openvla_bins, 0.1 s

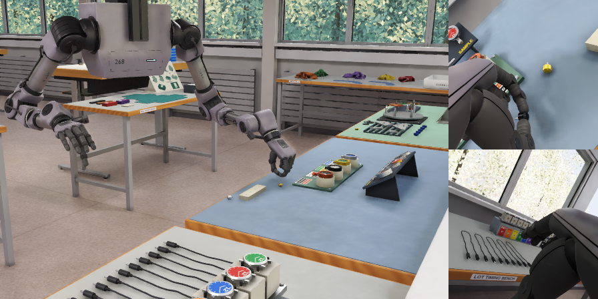R -396 16 1452, 45 87 -22, 33 -39 -86, 96, tips 15 -12 123, 26 105 124, 5 106 125, -16 106 122, -40 102 103. L 208 100 1857, -1 97 24, -67 -18 72, 2, tips 15 -33 108, 22 -55 110, 5 -44 63, -12 -42 57, -27 -39 52. Base. Camera 563, 1 -97 -24

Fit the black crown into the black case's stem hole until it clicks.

128 128 128 128 128 128 255 128 128 128 128 128 128 128 128 128 128 128 128 128 128 128 136 118 125 128 137 130 0 128 128 128 128 128 128 128 128 128 128 128 128 128 128 128 128 128 128
